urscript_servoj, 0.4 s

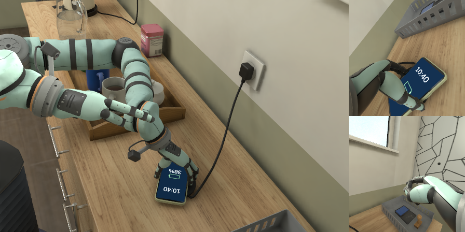R joints 158 56 -106 117 -144 71 -57, 569 19 1121, 52 54 -66, 85 -36 38, 0, tips 27 65 79, 24 92 102, 4 34 54. L joints 91 62 -66 105 83 -97 107, 630 181 824, -1 0 -100, -98 -21 1, 76, tips 12 5 104, 18 -83 105, 3 -83 105. Torso joints 107. Camera 754 -374 1490, -20 75 -63, 94 33 10
servoj([2.7646, 0.9751, -1.8510, 2.0343, -2.5096, 1.2422, -0.9960]) # right
rq_move(255) # right
set_thumb([0.027, 0.065, 0.079]) # right
set_index([0.024, 0.092, 0.102]) # right
set_middle([0.004, 0.034, 0.054]) # right
servoj([1.5869, 1.0790, -1.1491, 1.8239, 1.4435, -1.6896, 1.8651]) # left
rq_move(16) # left
set_thumb([0.012, 0.005, 0.104]) # left
set_index([0.018, -0.083, 0.105]) # left
set_middle([0.003, -0.083, 0.105]) # left
set_torso([0.107])

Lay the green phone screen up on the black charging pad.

set_middle([0.004, 0.034, 0.053]) # right
servoj([1.6775, 1.1197, -1.1230, 1.8555, 1.5742, -1.7780, 1.8849]) # left
rq_move(0) # left
set_thumb([0.012, 0.010, 0.103]) # left
set_index([0.018, -0.089, 0.104]) # left
set_middle([0.003, -0.089, 0.105]) # left
